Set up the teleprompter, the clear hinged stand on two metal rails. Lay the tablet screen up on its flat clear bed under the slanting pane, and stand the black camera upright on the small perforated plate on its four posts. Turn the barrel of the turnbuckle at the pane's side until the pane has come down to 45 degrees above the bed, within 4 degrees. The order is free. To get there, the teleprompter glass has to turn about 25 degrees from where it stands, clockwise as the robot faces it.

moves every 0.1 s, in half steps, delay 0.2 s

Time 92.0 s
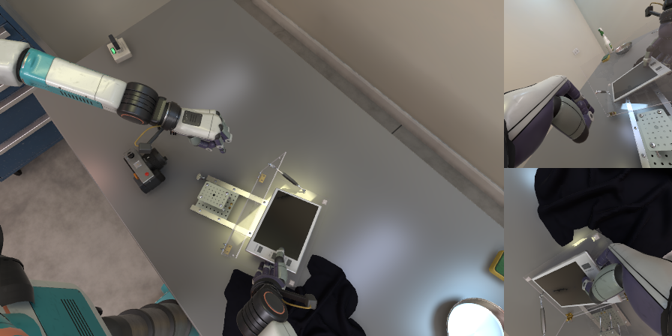C568 R499704274516537592495593464001t516546616i516562622m503561622r488561620l472600599e520626176 L464680332532594488406533508000t522456580i518450619m506464587r491469578l480468571e353609350

R499500502495500501500t500499500
R499500502493500503500i499500500m499501500r500501500
R499502502492500502500t500500499i499500500m500501500r500501500
R501502503493500500500t500499500i499501500m500502500r500503500
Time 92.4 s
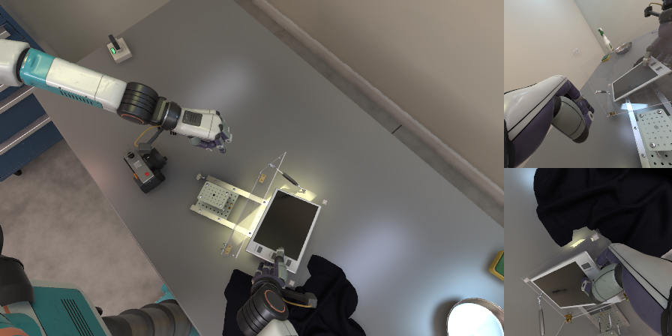C568 R498704274515539591494592462005t516544616i516565623m503562623r488562620l472600599e520626177 L464680332532594488406533508000t522456580i518450619m506464587r491469578l480468571e353609350

R501502503493502500500t499492502i500506500m500506500r500507500
R501504503493502500500t499483504i502510499m500509500r500508499l500502499
Rt499478505i505511499m501509500r500509499
R499502502t500486503i505508498
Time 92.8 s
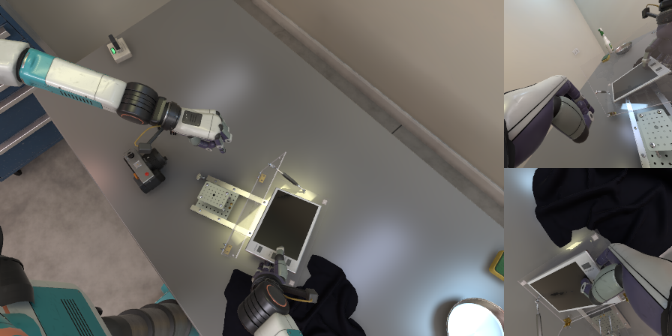C568 R498705274515543589493590458009t516542616i515567623m503564623r488564620l472599599e520624180 L464680332532594488406533508000t522456580i518450619m506464587r491469578l480468571e353609350

Rt500494502i504504499r500504500l499503498
R500502500500500500500i504500500l499504498
Ri504498500
Ri503497500
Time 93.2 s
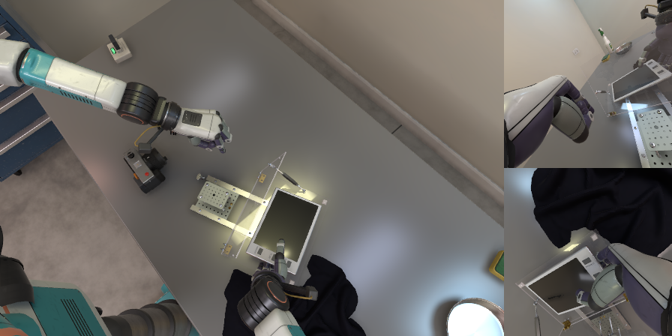C568 R498705274515546588492589455040t515522621i520580621m504574623r488574619l473598600e521624181 L464680332532594488406533508000t522456580i518450619m506464587r491469578l480468571e353609350

Ri501496501l498505497
Rt500499500i500496501
R498500499496500500500i499496501
R497498498488500500500i499496501
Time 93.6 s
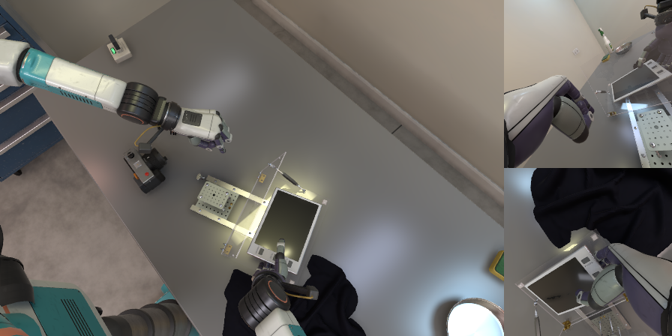C568 R498705274515546588491589455040t515522622i524579622m504574623r488574619l473599600e521624181 L464680332532594488406533508000t522456580i518450619m506464587r491469578l480468571e353609350

R494498494478502501500
R494500491472502504500i499497500l499503498
R489500487474500505500i498498500l501499501
R486502477479500504500l501497502
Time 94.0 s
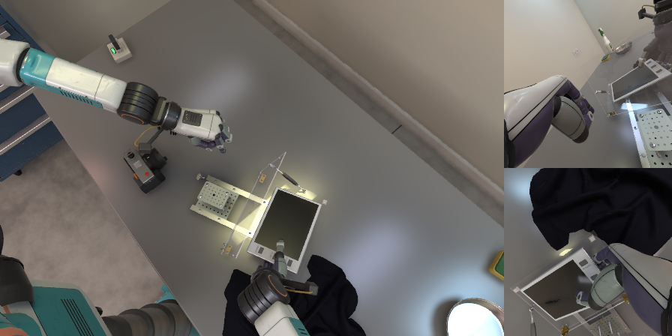C568 R498706273515554583490584447039t515521622i523575623m504574623r488574619l471602598e521621185 L464680332532594488406533508000t522456580i518450619m506464587r491469578l480468571e353609350

R484502472485500502500i498499500e500486512
R484502469490500501500l501500500
R486500473495500501500l500501500
R489500477
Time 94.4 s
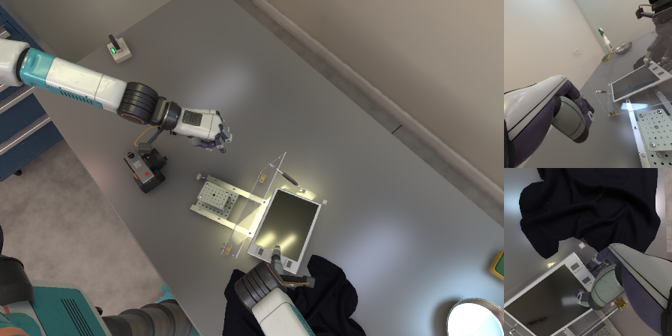C568 R495707268513568573488574434039t515521622i521576623m504574623r488574619l472601599e521618190 L464680332532594488406533508000t522456580i518450619m506464587r491469578l480468571e353609350

R492498486
R499500495
hold
hold
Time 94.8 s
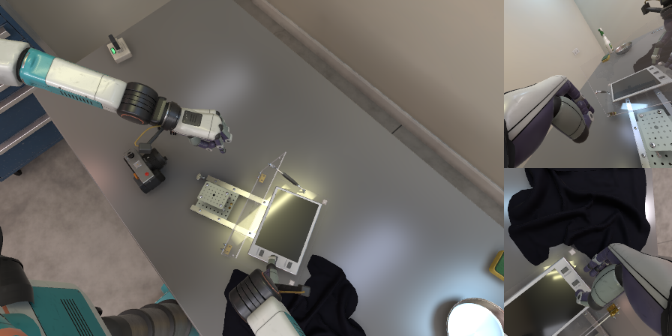C568 R493707264513569571487572432038t515521622i521574623m504574623r488574619l472602598e521618187 L464680332532594488406533508000t522456580i518450619m506464587r491469578l480468571e353609350

hold
hold
R505484491
R516468482503500499500
R526450473505500499500
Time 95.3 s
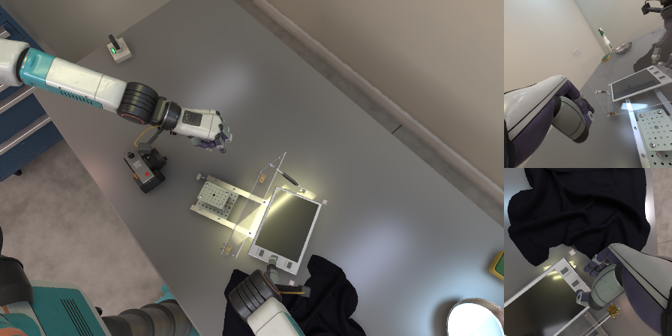C568 R493707263513569571487572432038t515521622i521574623m504574623r488574619l472602598e521618187 L464680332532594488406533508000t522456580i518450619m506464587r491469578l480468571e353609350

R535436470505500499500l500499501
R543432475505500499500e482466430
R552432485505500499500l500498501e481468439
R545444492
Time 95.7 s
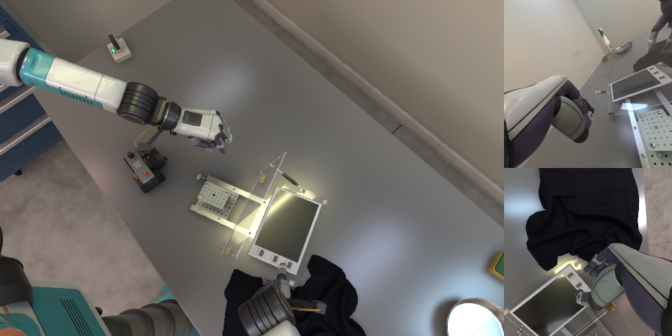C568 R500695258513567573488575434038t515521622i521574623m504574623r488574619l471601599e520613174 L464680332532594488406533508000t522456580i518450619m506464587r491469578l480468571e353609350

R531460495503500499500l500498501
R517480499l500498501
hold
Rl500498501
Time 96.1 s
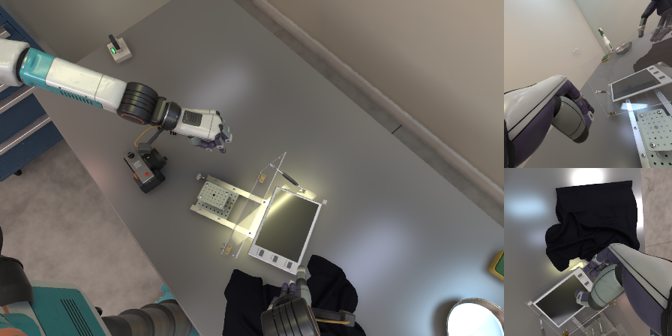C568 R508684256513565575488576436038t515521622i521574623m504574623r488574619l472599600e516608163 L464680332532594488406533508000t522456580i518450619m506464587r491469578l480468571e353609350

Rl501498501
Rl501497501
Rl500497501
Rt504502500i501504500l500497501
Rt528516498i501518499m500512502r500505501l500500501
Rt548536487i504546487m500533501r498522500l498506498
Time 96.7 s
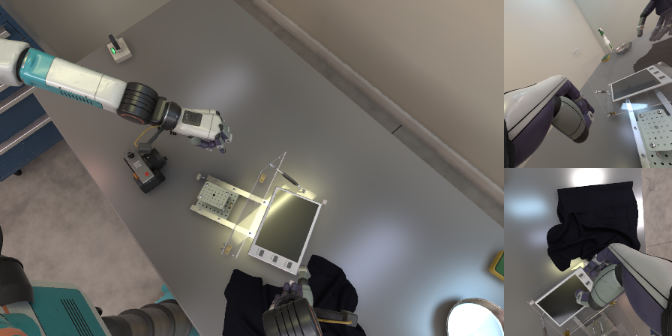C568 R508684256514564575488576437038t515521622i521574623m504574623r488574619l472594602e516608163 L464680332532594488406533508000t522456580i518450619m506464587r491469578l480468571e353609350

Rt547555471i505557473m500559487r496548489l494514492
Rt521562458m501556479r495557476l491519486
Rt493553461r497544473l491518484
Rt484531477i501507493
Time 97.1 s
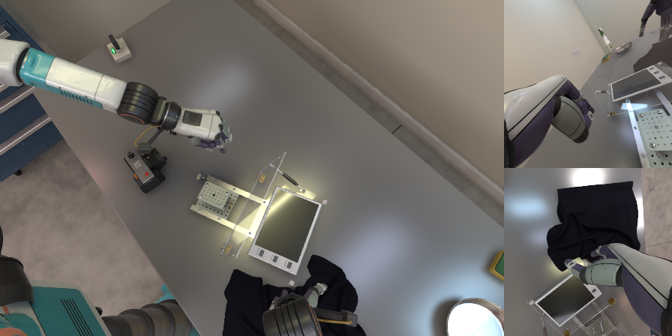C568 R508684256514564575488576437045t562552612i524616613m503607624r486597619l470600599e516608163 L464680332532594488406533508000t522456580i518450619m506464587r491469578l480468571e353609350

Rt489512491i501502499m500503497
Rt497496507i501494506m500485510r500494506l499500500
Rt494488514i502487512m500431518r502457525l502481514
Rt487482517i502479516m501396487r506409513l510441517
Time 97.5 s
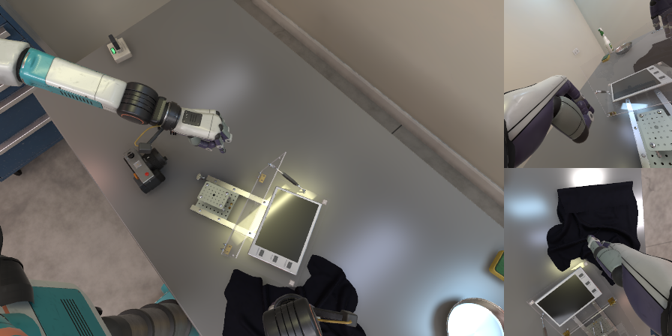C568 R508684256514565575488576437021t557603574i527637596m504642605r483641593l461618584e516608163 L464680332532594488406533508000t522456580i518450619m506464587r491469578l480468571e353609350

Rt478481513i502482512m501408459r508398473l517420492
Ri501487507m501451452r506429451l516432470
Rt489495500i500492504l513467468
Rt497497500m500498490
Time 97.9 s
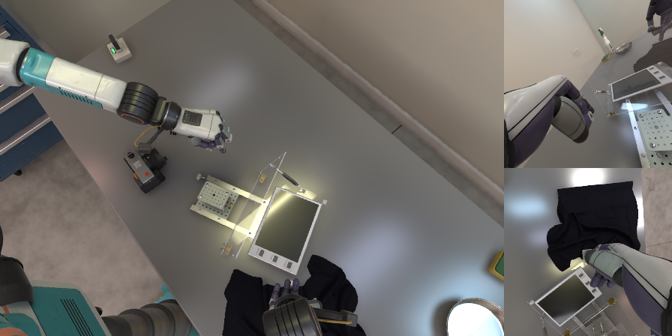C568 R508684256514564575488576437000t543586592i529618612m505542602r488554610l468562602e516608163 L464680332532594488406533508000t522456580i518450619m506464587r491469578l480468571e353609350

Rt500497502r500499497l502499495
R498502499501504503500m500500499r500499499l501499497 L497504486
R496506502501512510500t500498501l502500497 L493508465502502501500
R493512507499524521500 L489514442
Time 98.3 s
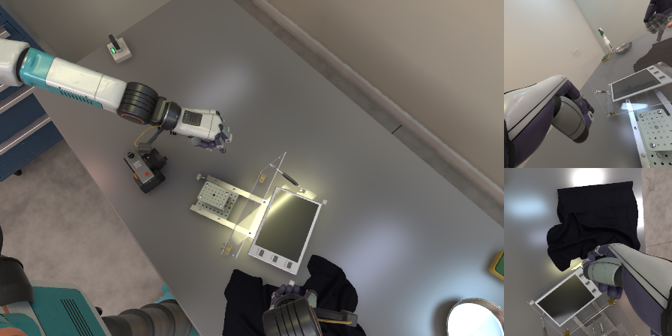C568 R508684256514564575488576437000t534579594i529610616m505529574r491526569l480529570e516608163 L464680332532594488406533508000t522456580i518450619m506464587r491469578l480468571e353609350

R491516511498532527500t499500499l502500497 L486522416
R492518514497538531500 L486534416
R491516515498540534500 L489546437
R490516517498540534500l501500498 L493552461
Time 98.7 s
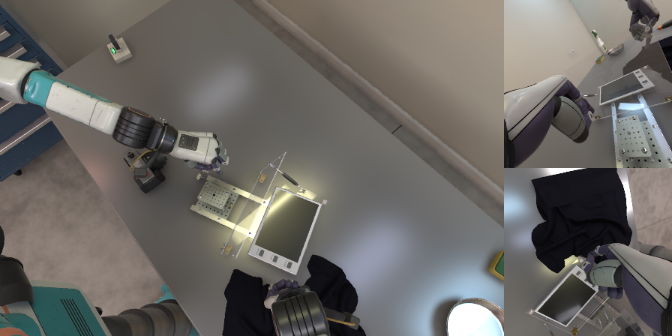C568 R507687258518568571463572441000t533578594i529610616m505529574r492526568l481529568e517609165 L461685317531594488406532509000t522456580i518450619m506464587r491469578l480468571e350620350

R490514520497540531500l501500498e506506520 L496546484
R492512521497538531500l501500498e506504518 L499530497
R492510521497538531500l501500498 L500512500
R494508522495540532500
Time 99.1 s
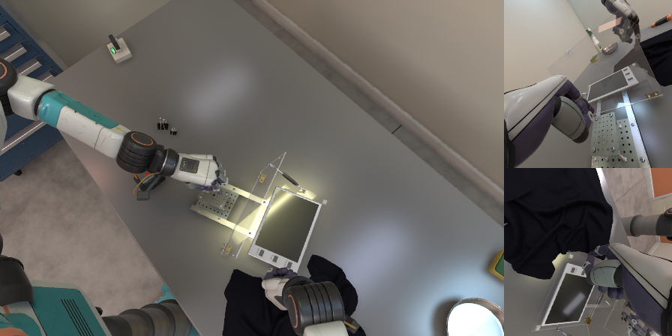C568 R505691262521574564430557457000t533578594i529610616m505529574r492526568l481529566e518611170 L460695310531594488406532509000t522456580i518450619m506464587r491469578l480468571e351631349

R493508524495540532500
R493508526496540530500
R495506527496540530500
R497504528495540532500
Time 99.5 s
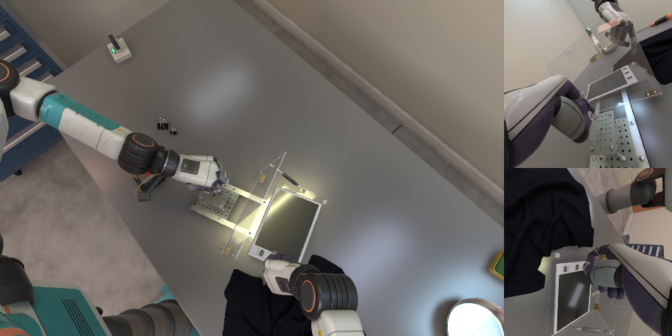C568 R504693267520582554408535481000t533578594i529610616m505529574r492526568l481529565e520614174 L460696310531594488406532509000t522456580i518450619m506464587r491469578l480468571e351632349

R498502529495540532500
R500502531494540529500
R500502531494540529500
R502500532493540531500
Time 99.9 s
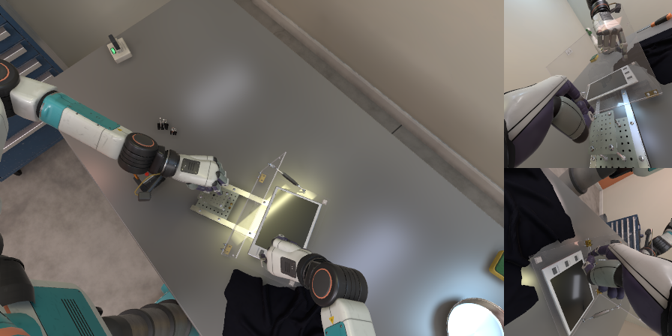C568 R503694272516588545401514506000t533578594i529610616m505529574r492526568l481529565e520617178 L460696310531594488406532509000t522456580i518450619m506464587r491469578l480468571e351632349

R506502532493540531500
R507500535493540531500
R507500535495538532500
R510500534495538532500e501510517
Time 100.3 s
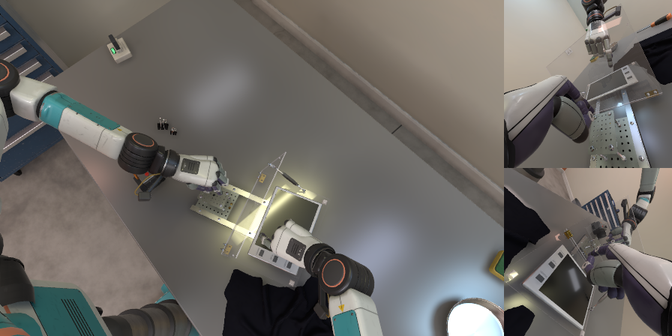C568 R504695280506593535409490541000t533578594i529610616m505529574r492526568l481529565e521621182 L460696310531594488406532509000t522456580i518450619m506464587r491469578l480468571e351632349

R512500533492540533500e501510522
R516498535493540531500
R516500535493538531500
R516500535494538534500
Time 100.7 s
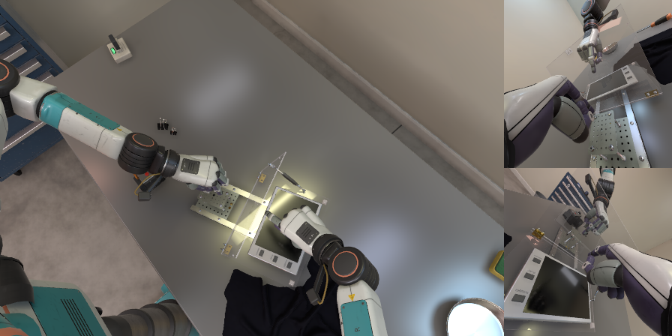C568 R505695287493595530427475564000t533578594i529610616m505529574r492526568l481529565e521623186 L460696310531594488406532509000t522456580i518450619m506464587r491469578l480468571e351632349

R519500535494538534500
R521500534494538534500
R524502533494538534500
R527504533495538532500
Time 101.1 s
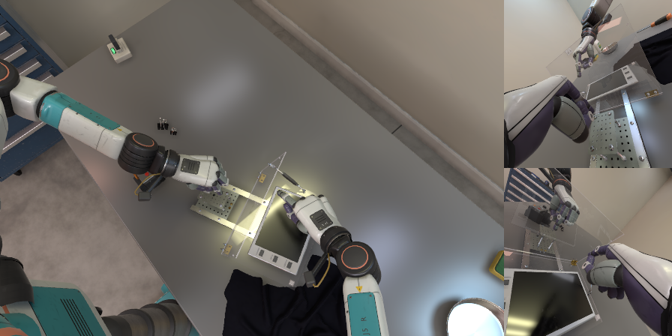C568 R509695295477593529457464583000t533578594i529610616m505529574r492526568l481529565e521627190 L460696310531594488406532509000t522456580i518450619m506464587r491469578l480468571e351632349

R527504533495538532500
R518514532493536531500
R503530533496530526500
R489538529497520517500
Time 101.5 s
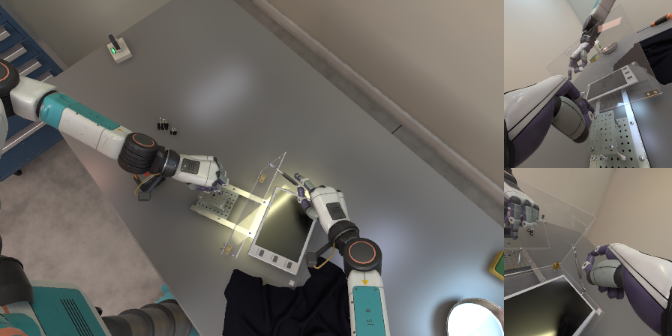C568 R514696304461586534498463593000t533578594i529610616m505529574r492526568l481529565e520631193 L460696310531594488406532509000t522456580i518450619m506464587r491469578l480468571e351632349

R484534518
R485522509
hold
R498500499
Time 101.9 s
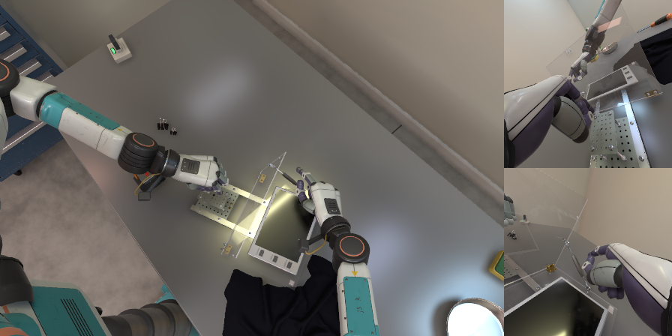C568 R512704309456582536513466593000t533578594i529610616m505529574r492526568l481529565e519637198 L460696310531594488406532509000t522456580i518450619m506464587r491469578l480468571e351632349

hold
hold
L500510500
L500520500
L498526499
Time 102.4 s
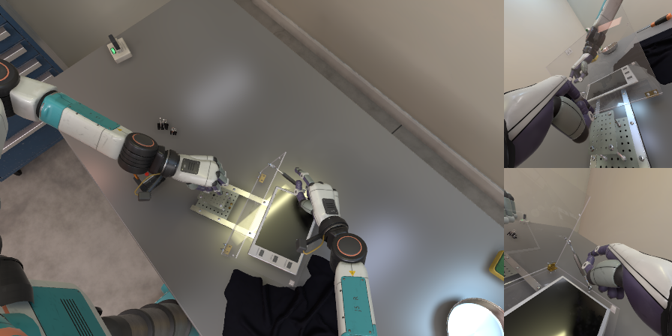C568 R512704309457582537513465593000t533578594i529610616m505529574r492526568l481529565e519638198 L460696310531594488406532509000t522456580i518450619m506464587r491469578l480468571e351632349

R497500501 L498528499
R484510500501500503500 L500526500
R472520499 L500520500
R473518495 L498516499
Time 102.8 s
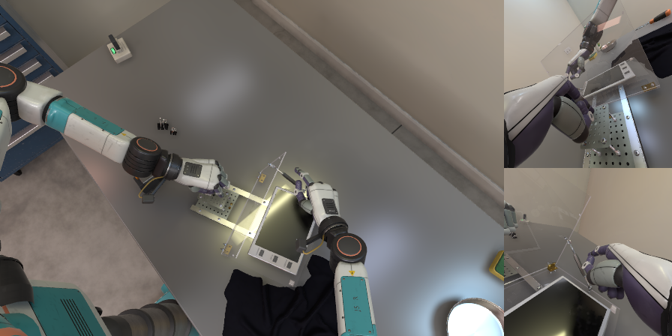C568 R512704309457582537513465593000t533578594i529610616m505529574r492526568l481529565e519638198 L460702310531594488406532509000t522456580i518450619m506464587r491469578l480468571e352635349

R480510490 L498518499
R493506493
L498518499
hold
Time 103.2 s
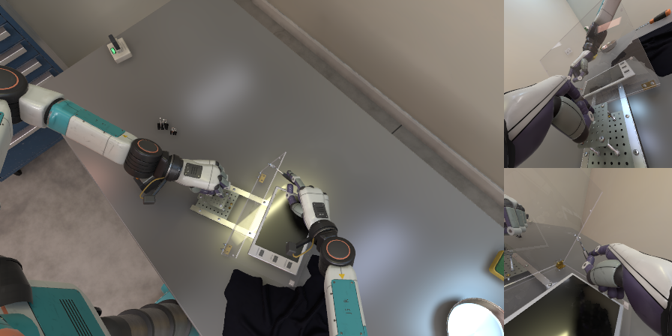C568 R506708308456582537514465593000t533578594i528612615m505529574r492526568l481529565e518641197 L461703310533594488406534509000t522456580i518451619m506464587r491469578l480468571e352637348

R498500499
Ri501496502
R498498492 Li500498501
R498496485i502495502
R498498485
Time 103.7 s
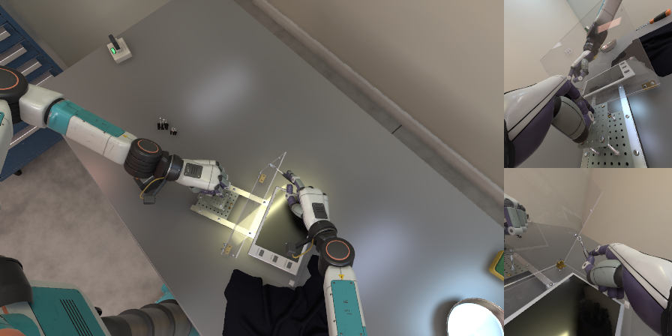C568 R506708308456582537514465593000t533578594i528613614m505529574r492526568l481529565e518641197 L461703310533594488406534509000t522456580i518451619m506464587r491469578l480468571e352637348

R495502490
R494502494i501493503
hold
Ri501493503
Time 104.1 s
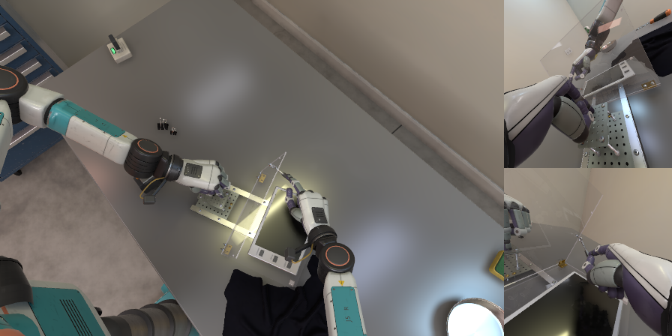C568 R506707305456582538514465593000t533578594i529613615m505529574r492526568l481529565e518641194 L461703310533594488406534509000t522456580i518451619m506464587r491469578l480468571e352637348

R497504501i501493503 Li499498501
Ri501493503
R496506500i501493503
R486510496
R479514492
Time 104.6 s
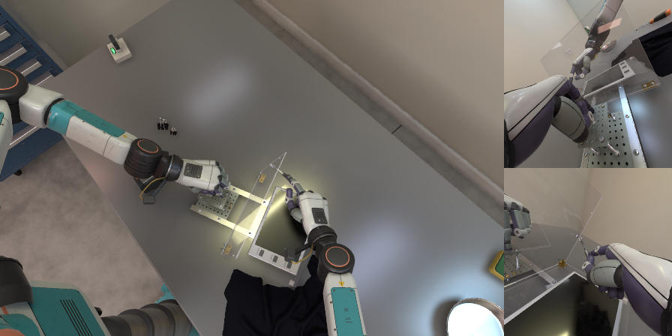C568 R506707305456581538514465592000t533578594i529612615m505529574r492526568l481529565e518641193 L461703310533594488406534509000t522456580i518451619m506464587r491469578l480468571e352637348

R488504481i502493503 Li499497501
R503490480
R528482512i500497501
R538488542i499502499
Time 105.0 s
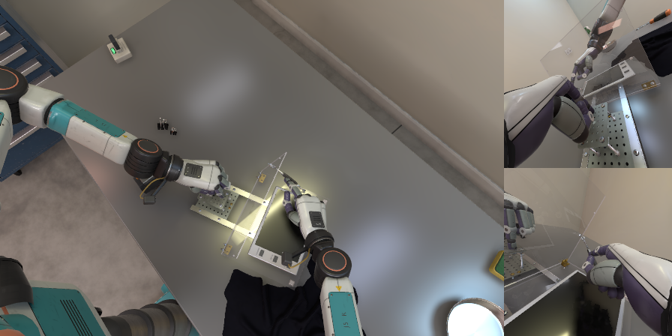C568 R504708303456581538514464592000t533578594i529609616m505529574r492526568l481529565e518642191 L461703310533594488406534509000t522456580i518451619m506464587r491469578l480468571e352637348

R511510547i499504498
R481528531
R479518504
R492500483
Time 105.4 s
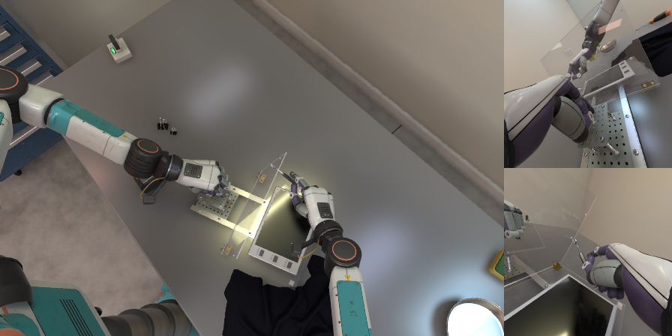C568 R508706309456582537513465593000t533578594i529608617m505529574r492526568l481529565e518640198 L461703310533594488406534509000t522456580i518451619m506464587r491469578l480468571e352637348

R497496477
R495498481i501496502
R488504481
R482508480i502494503
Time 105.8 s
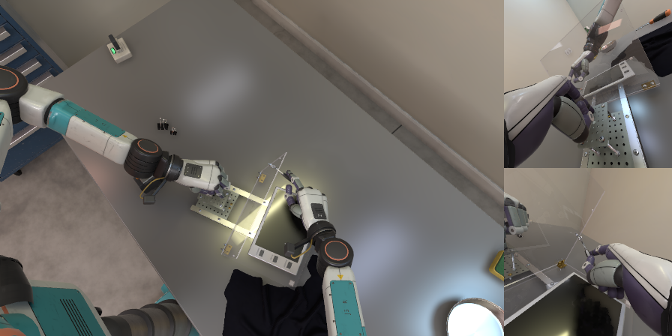C568 R505708307456582537514465593000t533578594i528615613m505529574r492526568l481529565e518641196 L461703310533594488406534509000t522456580i518451619m506464587r491469578l480468571e352637348

R490498475i503491504
R503488476
R527484509i501493503
R538488542i499499500
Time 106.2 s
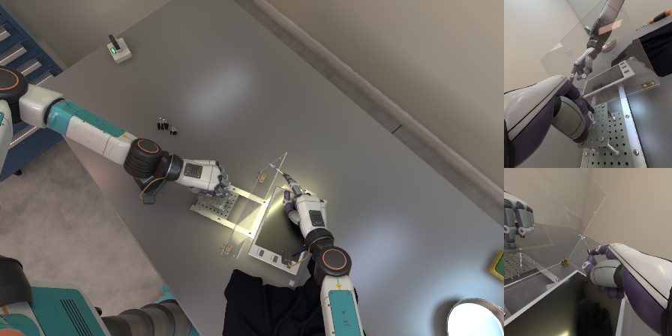C568 R504708303456582538514465593000t533578594i529614614m505529574r492526568l481529565e518641191 L461703310533594488406534509000t522456580i518451619m506464587r491469578l480468571e352637348

R510510546i499501500
R481528531i499502499
R481518505
R492500483
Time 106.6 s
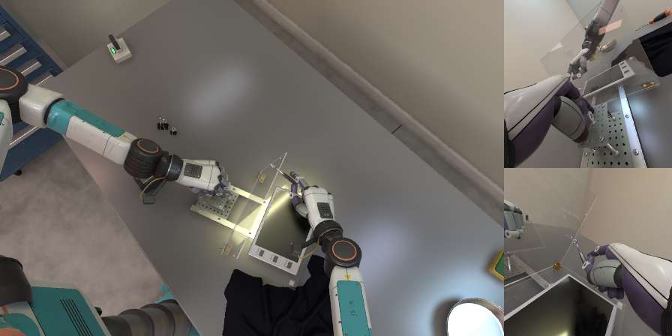C568 R509705308456582537513465593000t533578594i529608616m505529574r492526568l481529565e518640198 L460703310533594488406534509000t522456580i518450619m506464587r491469578l480468571e352637348

R497496477
R494498480i501497501
R487504483i502496502
R483508482i503496502 Li499497501
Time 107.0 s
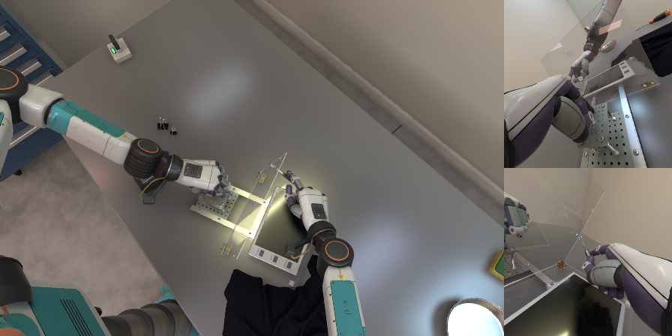C568 R506708307456582537514465593000t533578594i527615613m505529574r492526568l481529565e518641196 L461703310533594488406534509000t522456580i518451619m506464587r491469578l480468571e352637348

R490498475i503493504
R504488474i503491505
R527484509i501491504
R537488544i500497501
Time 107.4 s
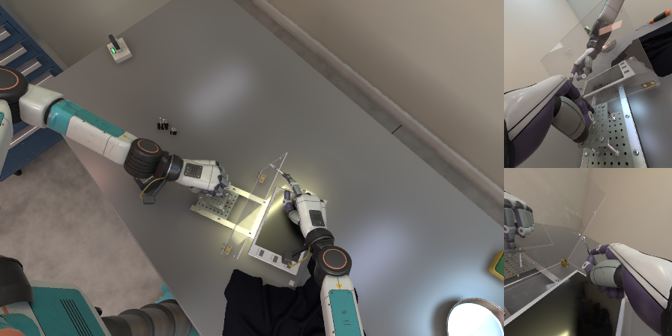C568 R504708304456582538515465592000t533578594i527619611m505529574r492526568l481529565e518641191 L461703310533594488406534509000t522456580i518451619m506464587r491469578l480468571e352637348

R510510546i499500500
R480528530
R479518504
R493500484
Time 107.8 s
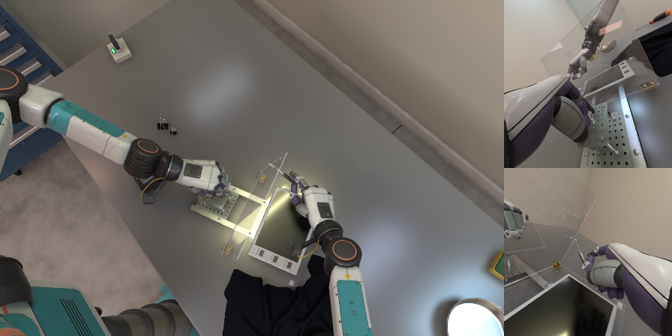C568 R509706308456582537513465593000t533578594i530608617m505529574r492526568l481529565e518640198 L460703310533594488406534509000t522456580i518450619m506464587r491469578l480468571e352637348

R497496477i501500500
R494498480
R488504481i502496502
R484508481i503494503
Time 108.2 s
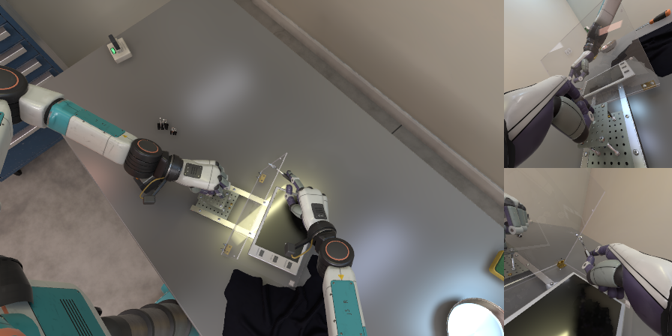C568 R506708307456582537514465593000t533578594i527615614m505529574r492526568l481529565e518641196 L461703310533594488406534509000t522456580i518451619m506464587r491469578l480468571e352637348

R491498476i503492504
R503486476i503490505 Li499496501
R525482508i501492503
R538488542i500498501
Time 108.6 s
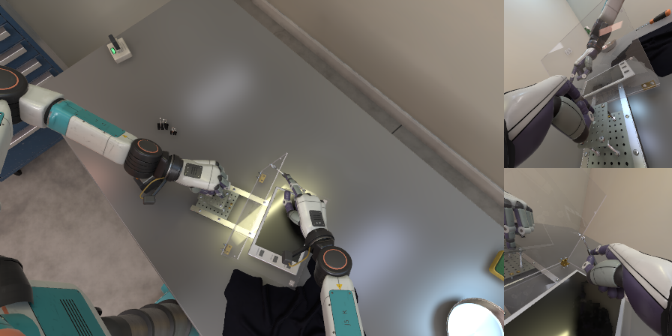C568 R504708303456582538514465593000t533578594i529615614m505529574r492526568l481529565e518641192 L461703310533594488406534509000t522456580i518450619m506464587r491469578l480468571e352637348

R511512547i499500500
R481528531i499502499
R481520505
R492502486
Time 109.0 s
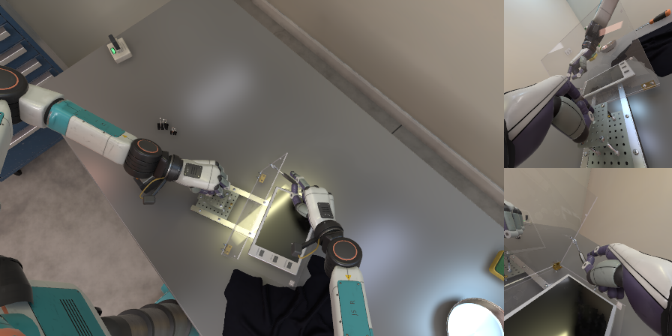C568 R508706309456582537513465593000t533578594i530609616m505529574r492526568l481529565e518640198 L460703310533594488406534509000t522456580i518450619m506464587r491469578l480468571e352637348

R499496486
Ri501497502
Ri501496502
Ri501495502 Li500497501
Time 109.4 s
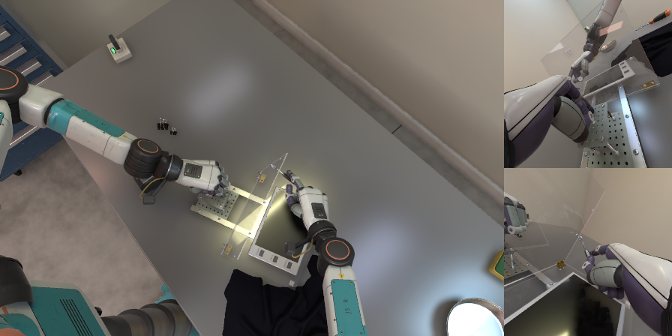C568 R506708308456582537514465593000t533578594i528614614m505529574r492526568l481529565e518641197 L460703310533594488406534509000t522456580i518450619m506464587r491469578l480468571e352637348

Ri502496502
R496500491i502495502
R493500481i502494502
R486506480i502492503
R481510481i502490504
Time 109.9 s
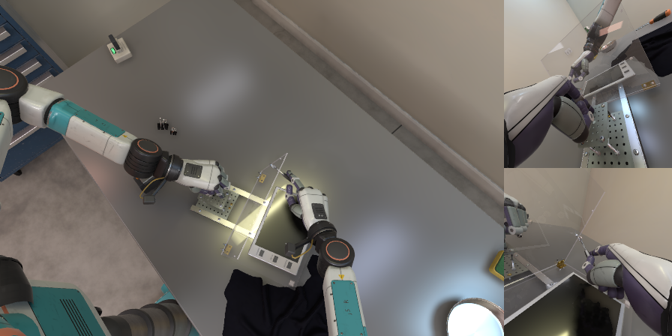C568 R506708307456582537514465593000t533578594i528615614m505529574r492526568l481529565e518641196 L460703310533594488406534509000t522456580i518450619m506464587r491469578l480468571e352637348

R490500475i503491504 Li499497501
R503490476i503490504
R524484510i500494502
R537488544i498501500
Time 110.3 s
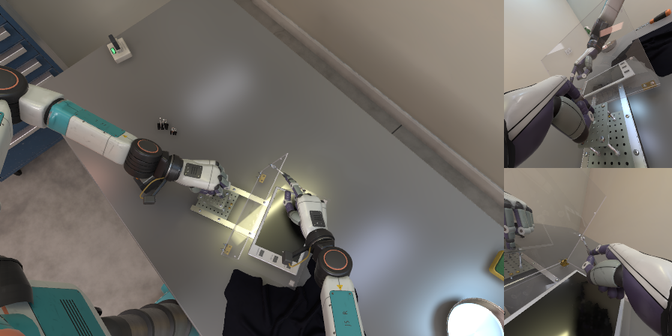C568 R504708303456581538514465592000t533578594i530612615m505529574r492526568l481529565e518641191 L461703310533594488406534509000t522456580i518450619m506464587r491469578l480468571e352637348

R510510546i498503499
R481528531
R480520502
R492502483
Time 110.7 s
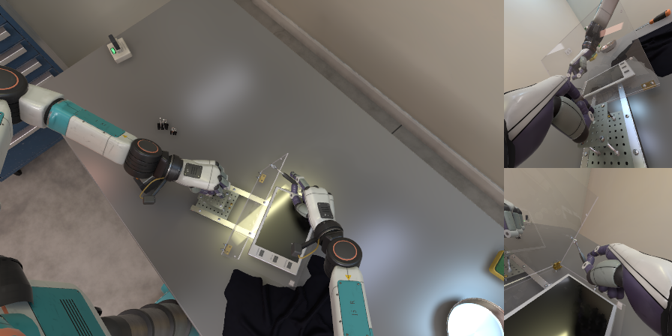C568 R509706308456582537513465593000t533578594i529608616m505529574r492526568l481529565e518640198 L460703310533594488406534509000t522456580i518450619m506464587r491469578l480468571e352637348

R497494477
R494496480i502498501
R488504481
R482508480
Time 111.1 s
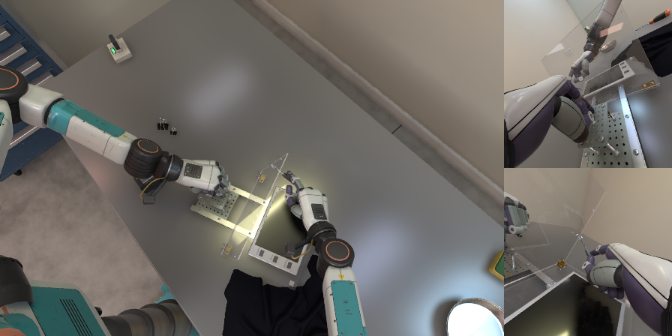C568 R506708307456582537514465593000t533578594i527615613m505529574r492526568l481529565e518641196 L461703310533594488406534509000t522456580i518450619m506464587r491469578l480468571e352637348

R490498475i503493504
R505488477i503491505
R528482512i501493503
R537488544i499498501e500502542
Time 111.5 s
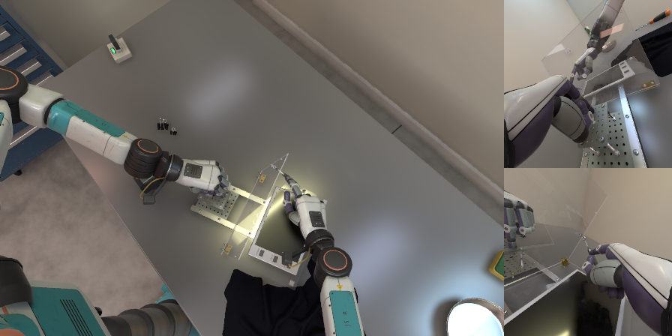C568 R504708303456582538514465593000t533578594i528618612m505529574r492526568l481529565e518640191 L461703310533594488406534509000t522456580i518450619m506464587r491469578l480468571e352637348

R510510546i499500500e494518544
R481528528 Li499497500
R479520504
R491502485i500501499 Li500499500
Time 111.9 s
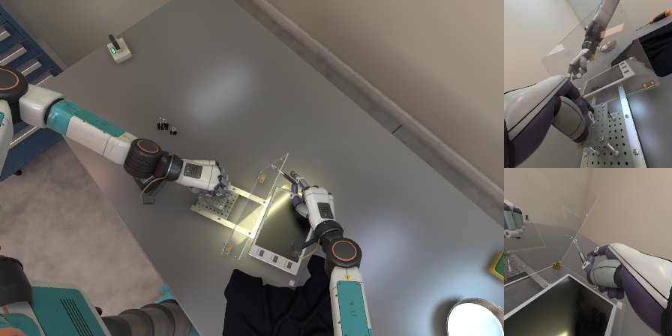C568 R508706308456582537513465593000t533578594i529609616m505529574r492526568l481529565e518640197 L460703310533594488406534509000t522456580i518450619m506464587r491469578l480468571e352637348

R497496477 Li500499501
R495496478i501496502 Li500500501
R488504481i502495502 Li500501500
R483508482i502492504 Li500502499
